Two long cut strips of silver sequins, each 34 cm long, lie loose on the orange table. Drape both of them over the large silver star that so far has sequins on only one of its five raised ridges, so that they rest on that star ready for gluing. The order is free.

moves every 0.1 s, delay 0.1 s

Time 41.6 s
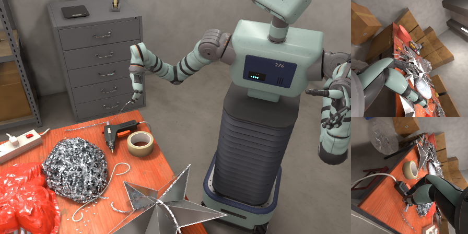C539 R458684505463592489526499404000t512535605i514543606m505537558e503690570 L594613402404496471473468591081t513510603i518411604m503411605e639680432

R480457477488511502500e474490477
R482457476487512503500e477492474
R484457475487512503500e478492471
R486457473487512503500e479491470
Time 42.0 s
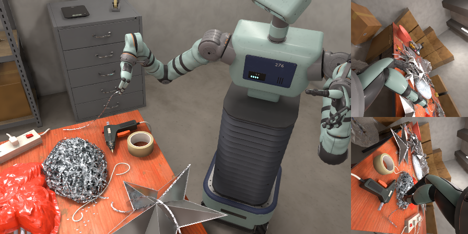C539 R448665494458589481510483402000t512535605i514543606m505537558e491684561 L594613402404496471473468591081t513510603i518411604m503411605e639680432

R487457472487512503500e480488469
R490458471488511502500e480485469
R494458469490509501500e479481469
R497459467492508500500e479476471
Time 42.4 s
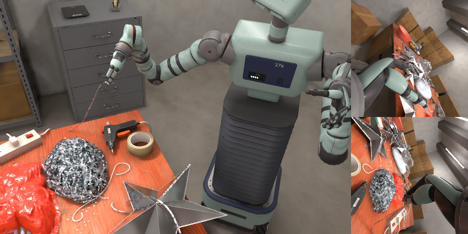C539 R442645479451583473491465407000t512535605i514543606m505537558e479675546 L594613402404496471473468591081t513510603i518411604m503411605e639680432

R500459465493507499500e480470473
R505462464495505498500e481466474
R509465462497503496500e483462474
R513469459499502494500e485459473
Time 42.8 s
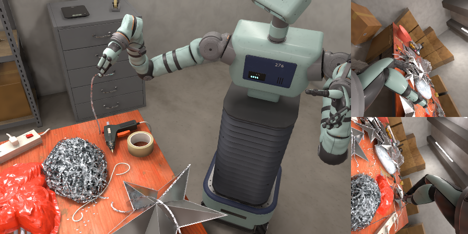C539 R441630465451582471482458411000t512535605i514543606m505537558e472664537 L594613402404496471473468591081t513510603i518411604m503411605e639680432

R516472457500500492500e489457472
R518478456502499491500e493460469
R520482456503499490500e498464464
R522489455503500488500e503472458
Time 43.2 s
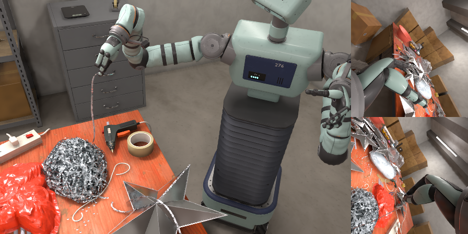C539 R447618447461588473476462411000t512535605i514543606m505537558e466644526 L594613402404496471473468591081t513510603i518411604m503411605e639680432

R523494453504501488500e509480451
R524500453504502489500
R524503454503504491500
R522506459503505492500
